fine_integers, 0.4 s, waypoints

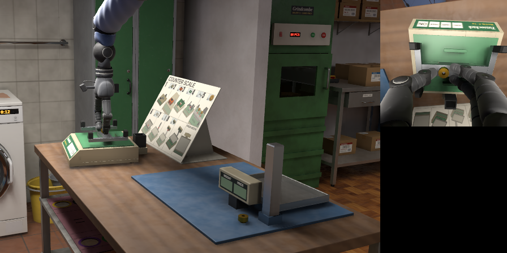R 697 129 117, 0 0 -100, 23 97 -1, 28, tips 0 -27 176, 15 23 178, -15 25 178. Base. Camera 44 -1461 493, 53 82 -21, 85 -53 3
69701,12925,11711,-3711,-31155,79,2811,0,-2651,17629,1517,2332,17770,-1517,2489,17829,0,0,0

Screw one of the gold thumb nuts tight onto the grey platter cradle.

69844,12951,11756,8969,-30068,-32,2884,0,-2715,17629,1517,2392,17789,-1517,2516,17824,-7,3,2
